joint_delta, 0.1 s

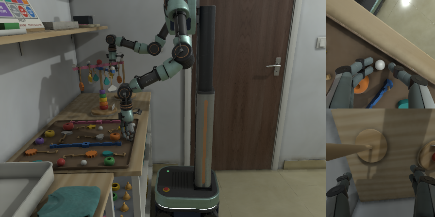R joints 25 -3 84 -3 -108 -90, 542 -218 1038, 0 0 -100, 0 100 0, 126, tips 0 -75 146, 12 74 147, -12 74 147. L joints -16 39 79 42 -65 -63, 305 495 846, 0 -1 -100, -57 82 -1, 33, tips 0 26 146, 12 -25 147, -12 -24 147. Torso joints 932. Base. Camera 39 1633 1390, 7 -94 -33, -100 -7 -2

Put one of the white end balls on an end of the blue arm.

L503494494495503497501t500500500i500500500m500500500
